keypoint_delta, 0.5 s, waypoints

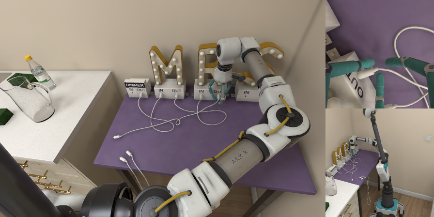R 210 649 642, 0 100 4, -91 2 -42, 22, tips 0 -17 200, 15 9 200, -15 8 200. Base. Camera 696, -9 72 69, 99 13 0

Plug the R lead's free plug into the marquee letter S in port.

R444475448498500508500500488t500500500i500500500m499500500 B500499500
